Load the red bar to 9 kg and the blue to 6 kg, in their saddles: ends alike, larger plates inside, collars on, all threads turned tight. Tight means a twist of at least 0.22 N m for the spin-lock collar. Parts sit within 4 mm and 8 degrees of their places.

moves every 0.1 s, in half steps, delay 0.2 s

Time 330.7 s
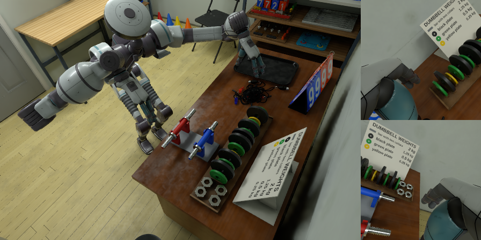C549 R445686428500600500562500422119t521486652i530630654m506630655e325680426 L577704514500600500438500578119t522514652i530370654m506370654e568715628

hold
R500498500 L500498500
R498490501e506502498 L500490500e499498496
R498480501e509500495 L498480501e499492493
R501472502e510492497 L498472501e498484494
R500466500e510484497 L498466501e496478493
R500456500e510474500 L500456500e495470491
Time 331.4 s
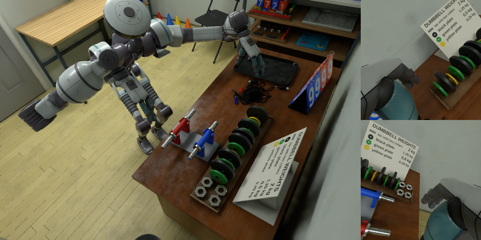C549 R445684428501600500562500422119t521486652i530630654m506630655e326680425 L577702514500600500438500578119t522514652i530370654m506370654e568714628

R498452501e508468501 L500450500e495464491
R498446501e510464500 L500444500e497460490
R500444500e510462500 L500444500499500498500e497460490
R502448499499500498500e508462501 L500448500e496460493
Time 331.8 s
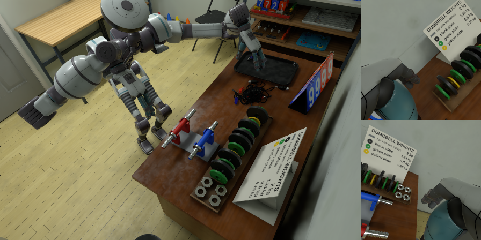C549 R445675428501600500562500422119t521486652i530630654m506630655e328675425 L577693514500600500438500578119t522514652i530370654m506370654e567708626

R500450500e507462502 L500452500e498458494
R500456500e504464502 L500456500e498462494
R500460500e504464502 L500460500e496464495
R500458500e504462502 L500458500e497460497
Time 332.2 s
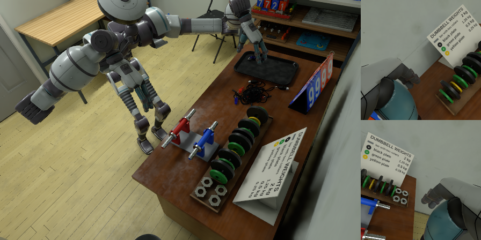C549 R445663428501600500562499422119t521486652i530630654m506630655e330665425 L577681514501600499438501578119t522514652i530370654m506370654e567697623

R500458500e504464502 L500458500e498462494
R500460500e504466502 L500458500e498464494
R500460500e504464502 L500458500e497464497
R500462500e503464503 L500462500e497464500
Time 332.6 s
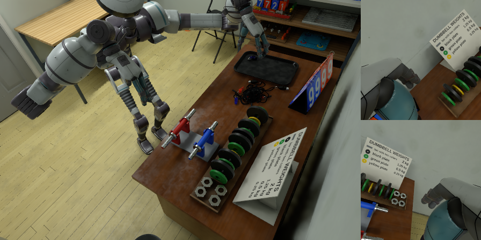C549 R445654428501600500562499422119t521486652i530630654m506630655e331658426 L577672514501600499438501578119t522514652i530370654m506370654e566690623

R498462501e503466503 L500462500e496464498
R498456501e503460503 L500456500e496460498
R500454500e501456504 L500454500e496456498
R500454500e501456504 L500454500e496458498
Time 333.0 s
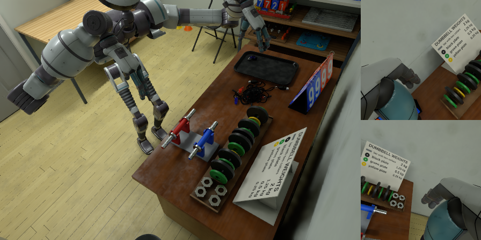C549 R445647428501600500562499422119t521486652i530630654m506630655e331652426 L577665514501600499438501578119t522514652i530370654m506370654e566684622

R500456500e499458506 L500456500e494458499
R500452500e498454507 L500452500e494454502
R498450501497500500500e498452507 L498450501e494452502
R500452503e496454508 L498452501499500498500e494454502
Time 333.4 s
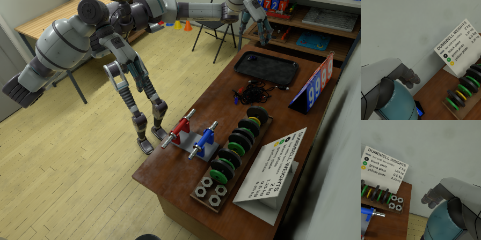C549 R445637428501600500562499422119t521486652i530630654m506630655e331643427 L577655514501600499438501578119t522514652i530370654m506370654e565675622

R500458503e498458507 L498458501e493458504
R500458500e496458508 L500458500e493458504
R500458500e495456509 L500458500e491456502
R500460500e495456512 L500460500e490458503
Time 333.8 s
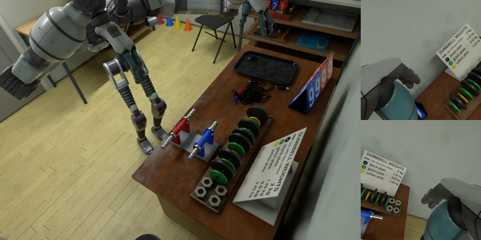C549 R445628429501600499562498422119t521486652i530630654m506630655e331634429 L576645514501600499438502578119t522514652i530370654m506370654e563665622

R498458501e493454514 L500456500e488454505
R497458500e491454515 L500458500e487454506
R500462500e493456516 L498462501e485456504
R502468499e492458519 L500468500e484460506
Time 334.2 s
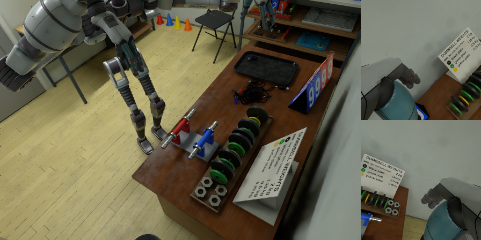C549 R445617429501600499562498422119t521486652i530630654m506630655e330622432 L577635514501600498438502578119t522514652i530370654m506370654e561654623

R503474497e489458522 L502476499500500500500e481460508
R502486496501500502500e491472518 L503488497501500502500e484472506
R503496497e498488510 L502498496501500502500e489488499
R505510496503500500500 L502510496e495504494
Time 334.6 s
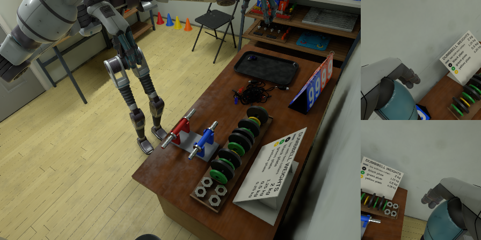C549 R445612428501600499562498422119t521486652i530630654m506630655e328615435 L577629514501600499438502578119t522514652i530370654m506370654e558647624

hold
R499496498500500500500
R497492503 L498492501500500500500
hold
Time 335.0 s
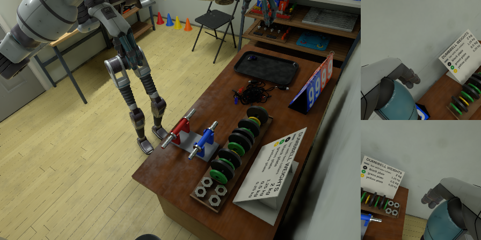C549 R446613427500600501562500422119t521486652i530630654m506630655e328614436 L577631513500600500438500578119t522514652i530370654m506370654e556647624

hold
B501498501
B504494503
B506489506
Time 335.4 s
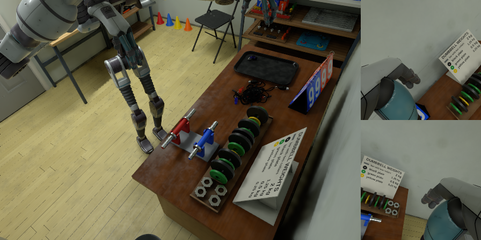C549 R445612428500600500562500422119t521486652i530630654m506630655e328614436 L577630514500600500438500578119t522514652i530370654m506370654e556647623

B509485509
B511481511
B514477513
B516474515
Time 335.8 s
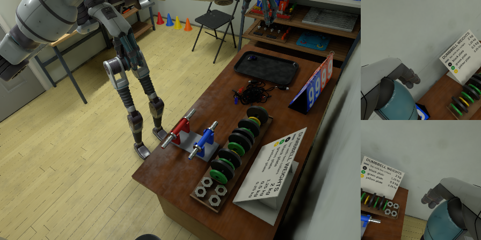C549 R446612425500600500563500423119t521486652i530630654m506630655e329614431 L577630513500600500437500577119t522514652i530370654m506370654e554647622

B517471516
B519468518
B521466519
B522464521
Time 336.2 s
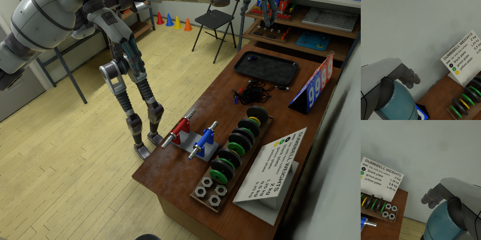C549 R449612414500600500567500426119t521486652i530630654m506630655e332614413 L575630508500600500433500574119t522514652i530370654m506370654e547647615

B523463521
B523461522
B524461523
B524460523
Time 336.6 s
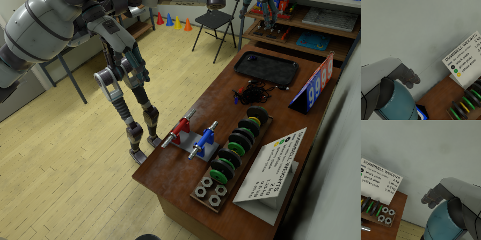C549 R453612401500600500571500430119t521486652i530630654m506630655e337614392 L574630502500600500429500570119t522514652i530370654m506370654e539646607

B524461522
B523461522
B523463522
B522464521
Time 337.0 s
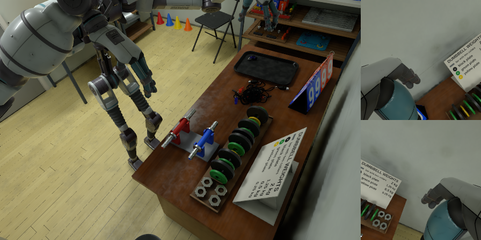C549 R458612389500600500575500434119t521486652i530630654m506630655e342614376 L572630496500600500425500566119t522514652i530370654m506370654e533646601

B521467519
B519469517
B517472516
B515475514
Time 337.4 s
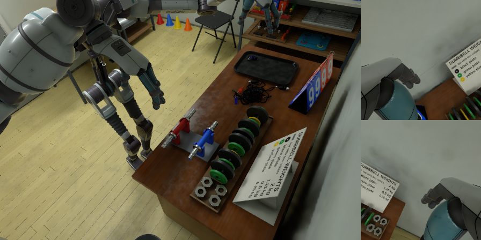C549 R465612376500600500579500439119t521486652i530630654m506630655e349614356 L572630491500600500421500561119t522514652i530370654m506370654e526646593

B513478513
B510482510
B508486508
B506490505
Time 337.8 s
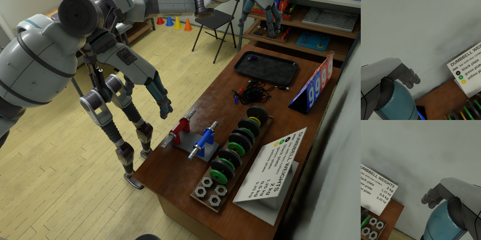C549 R469612367500600500582500442119t521486652i530630654m506630655e355614343 L572630486500600500418500558119t522514652i530370654m506370654e521646586

B503495503
hold
hold
hold
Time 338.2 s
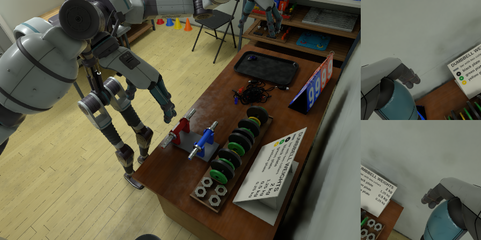C549 R471612363500600500583500444119t521486652i530630654m506630655e357614337 L571630484500600500417500556119t522514652i530370654m506370654e519646584

hold
L499500498
hold
hold
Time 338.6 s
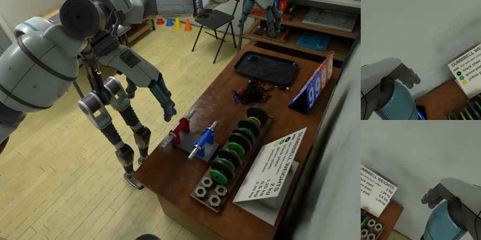C549 R471612365500600500583500444119t521486652i530630654m506630655e357614338 L571630486500600500417500556119t522514652i530370654m506370654e519646584

hold
hold
E499507
E494528
